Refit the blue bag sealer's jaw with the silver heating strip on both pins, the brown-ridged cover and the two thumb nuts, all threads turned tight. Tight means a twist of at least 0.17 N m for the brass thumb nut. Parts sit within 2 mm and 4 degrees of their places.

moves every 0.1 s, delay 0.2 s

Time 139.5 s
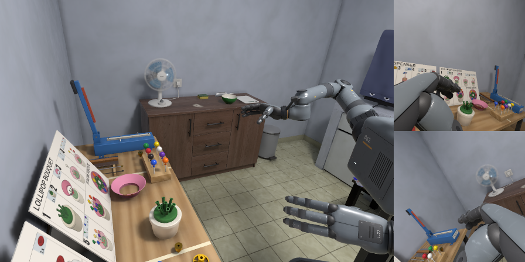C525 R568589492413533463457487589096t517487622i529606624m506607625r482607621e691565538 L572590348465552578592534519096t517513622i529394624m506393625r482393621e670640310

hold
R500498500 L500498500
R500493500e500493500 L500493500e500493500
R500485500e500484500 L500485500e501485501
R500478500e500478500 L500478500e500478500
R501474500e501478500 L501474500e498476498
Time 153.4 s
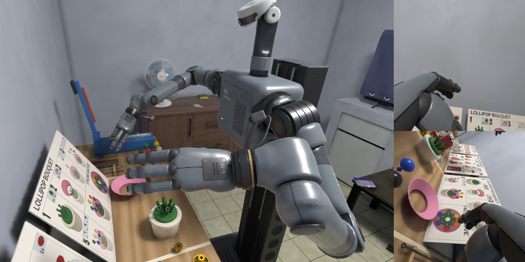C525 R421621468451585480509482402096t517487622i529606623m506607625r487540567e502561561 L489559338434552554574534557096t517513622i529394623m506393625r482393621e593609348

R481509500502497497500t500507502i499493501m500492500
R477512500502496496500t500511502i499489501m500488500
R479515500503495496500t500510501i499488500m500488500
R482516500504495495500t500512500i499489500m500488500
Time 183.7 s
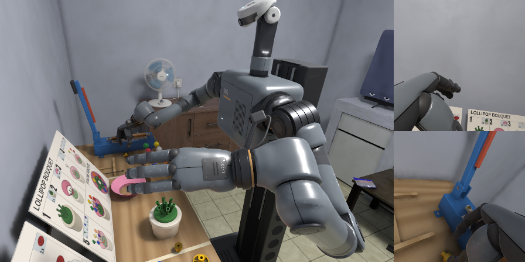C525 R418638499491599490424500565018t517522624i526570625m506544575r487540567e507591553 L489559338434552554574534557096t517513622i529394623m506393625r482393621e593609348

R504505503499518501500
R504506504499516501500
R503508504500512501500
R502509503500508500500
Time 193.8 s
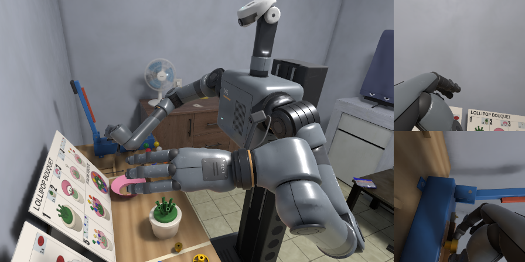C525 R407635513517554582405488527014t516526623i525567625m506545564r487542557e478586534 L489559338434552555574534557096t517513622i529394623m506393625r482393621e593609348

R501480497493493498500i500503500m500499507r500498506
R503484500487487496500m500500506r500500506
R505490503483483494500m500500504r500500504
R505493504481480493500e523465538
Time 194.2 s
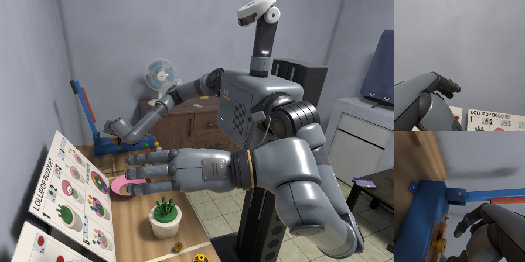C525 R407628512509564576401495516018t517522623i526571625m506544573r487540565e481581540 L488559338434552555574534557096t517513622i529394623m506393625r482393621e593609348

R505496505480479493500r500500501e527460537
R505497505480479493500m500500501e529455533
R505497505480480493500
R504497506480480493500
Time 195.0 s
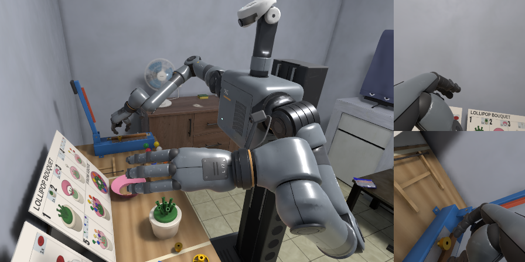C525 R410626514492594533408506460019t517522623i526571625m506544575r487540566e502544560 L489559338434552555574534557096t517513622i529394623m506393625r482393621e593609348

R500500503494495499500
hold
hold
hold
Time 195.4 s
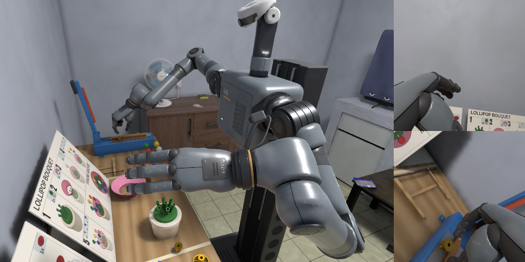C525 R410626515491597523413503451019t517522623i526571625m506544575r487540566e503538560 L489559338434552555574534557096t517513622i529394623m506393625r482393621e593609348

Rt500499501i500502501
Rt500492502i501510502m500501511
Rt500480501i502522501m500510531
Rt500472499i503526499m500538546
Rt500473497i502524497m500560536
Rm500545518
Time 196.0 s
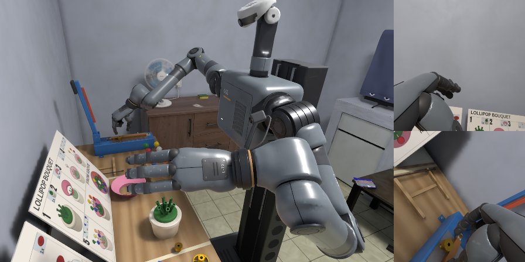C525 R410626515491597523413503452042t517509625i527587627m506547597r487540566e503538560 L489559338434552554574534557096t517513622i529394623m506393625r482393621e593609348

Ri501507498m500526501
Rm500512499
hold
R499500500t500505501i499490501m500492500
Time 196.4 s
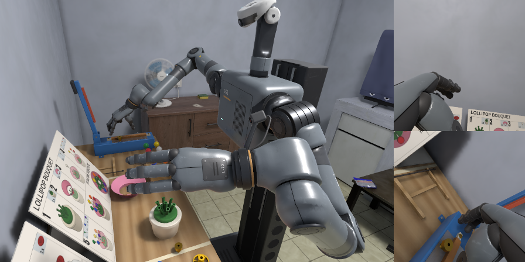C525 R410626515491597523413503452096t517487622i529606623m506603624r487540566e503538560 L489559338434552554574534557096t517513622i529394623m506393625r482393621e593609348

R498501499t500511502i499488502m500488500
R496501499500499499500t500514502i499489501m500488500
R496502499t500514501i499490500m500489500
R496502499t500511500i499490500m500488500
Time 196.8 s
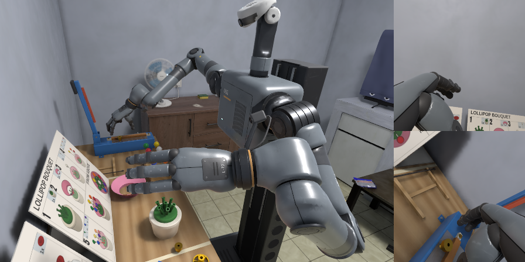C525 R410626515491597523413504452085t517495623i528596625m506596625r487540566e503540560 L489559338434552554574534557096t517513622i529394623m506393625r482393621e593609348

R496502498t500510500i499490500m500488500
R495502499t500511500i499489500m500488500
R496503499t500510500i499489500m500488500
R498505499t500509500i499490500m500495500
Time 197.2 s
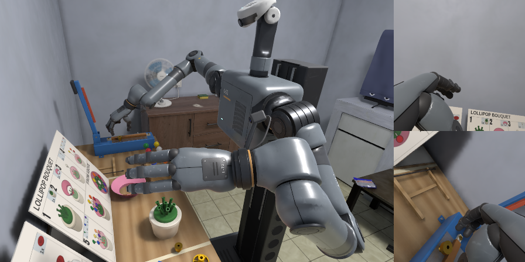C525 R408627514492597523413504451058t517509624i527584625m506582625r487540566e502543560 L489559338434552554574534557096t517513622i529394623m506393625r482393621e593609348

R500506500t500507500m500496500
R501508500t500502499i500497499m500497499
R500509500t501510498i499493498m500492498r500500498
R500510501t500500499i500499500m500499500r500500501
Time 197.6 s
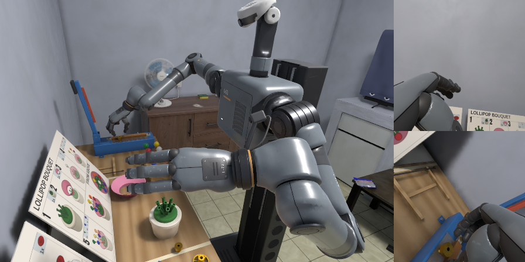C525 R407629514492597523413504451037t517519624i526573625m506573625r487540566e501546560 L489559338434552554574534557096t517513622i529394623m506393625r482393621e593609348

R500510501t500506499i500498500m500499500r500500499
R500509500t499498501i500503501m500503501r500500501
R500506500
R500504500t500497501
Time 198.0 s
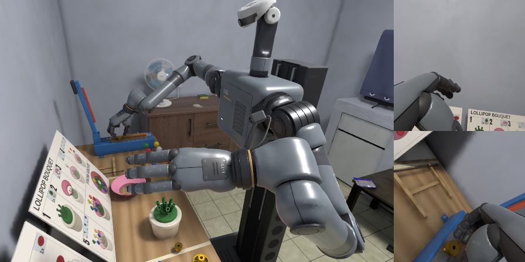C525 R407634514492597523413504451029t517524623i526570624m506570624r487540566e501549561 L489559338434552554574534557096t517513622i529394623m506393625r482393621e593609348

Ri500501500
Rm500501500
hold
hold
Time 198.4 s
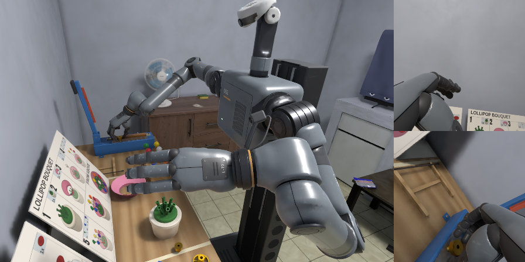C525 R407635514492597523413504451034t517522624i526572625m506572624r487540566e501550561 L489559338434552554574534557096t517513622i529394623m506393625r482393621e593609348

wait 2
R501500499
R501501498500500501500
R501503489
R504505480
R515505484
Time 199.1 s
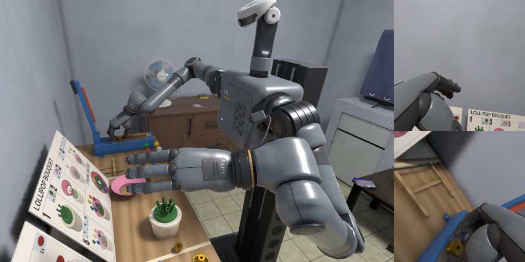C525 R407636512491597523413503451034t517522624i526572625m506572624r487540566e500552561 L489559338434552554574534557096t517513622i529394623m506393625r482393621e593609348

R524503496
R518499511
R505495521
R493494525
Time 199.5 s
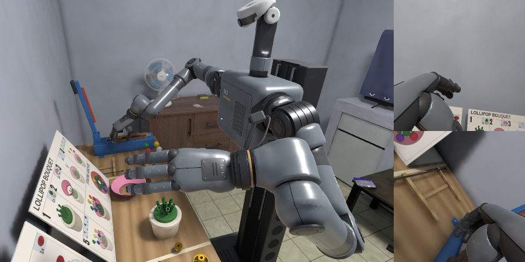C525 R414636511491597522413503451035t517522624i526572625m506574625r487540566e503549561 L489559338434552555574534557096t517513622i529394623m506393625r482393621e593609348

R485494530m500495499
R486495535m500489498
R488495532m500488498 L500498504
R479498509i499488499m500495499
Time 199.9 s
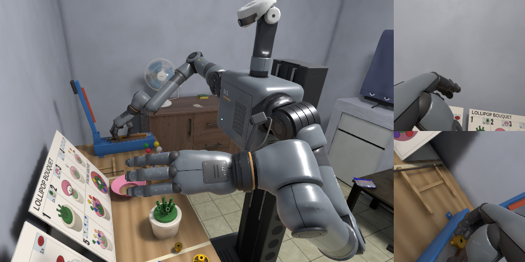C525 R409634521491597522414503450039t517521624i527582626m506572624r487540566e503542561 L488559337434552554574534558096t517513622i529394623m506393625r482393621e593609348

R471502476i499489499m500500501
R483507455i500498500m500502501 L500501498
R505510453i500501500
R529508473500499501500m500501500 L502501498
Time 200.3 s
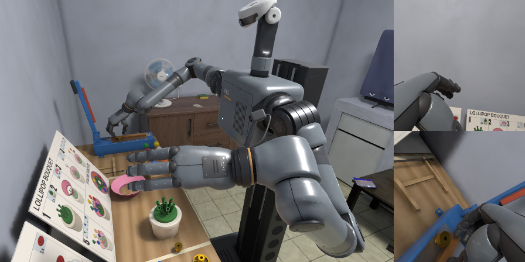C525 R402635513492597523413504451039t511515624i526570625m506571625r487540566e499555560 L488559338434552555575534557096t517513622i529394623m506393625r482393621e593609348

R540503492t508511500
R528499512
R508496521t500502500
R493495526 L498500501
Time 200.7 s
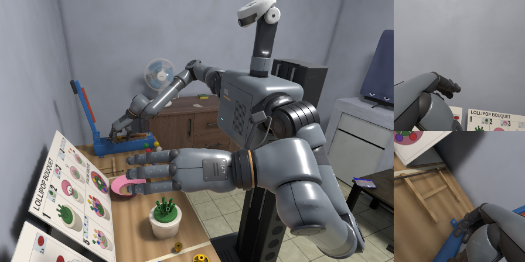C525 R414636510490597523413503450034t518521624i526572625m506572625r487540566e503550562 L489559338434552555574534557096t517513622i529394623m506393625r482393621e593609348

R486494532t499500500m500498499 L497500501
R487493535501502500500m500491498 L498499503
R488494532m500490498 L500498504
R479498508i499488499m500496499
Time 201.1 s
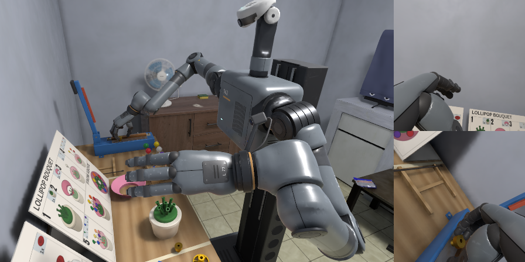C525 R410634519490597522414503449040t517522624i527582625m506574625r487540566e503543561 L488559337434552554574534558096t517513622i529394623m506393625r482393621e593609348

R472503476500501500500i499490499m500500499e482544497
R484508456i500498500m500502500
R505510454i500501500 L499502497
R528508473 L503501498
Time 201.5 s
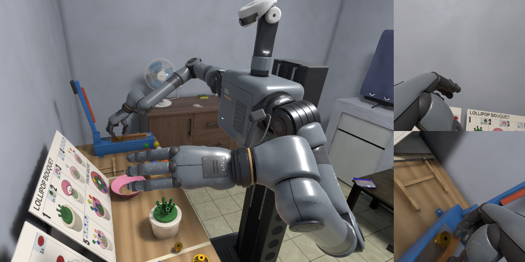C525 R402635515491597523413503451034t515521624i526570625m506571624r487540566e499555560 L488559339434552555575534557096t517513622i529394623m506393625r482393621e593608348

R540503491499499501500t509510500
R528498511 L502499498
R509496521t501501500 L500499500
R493495526499500499500t499500500 L498500501
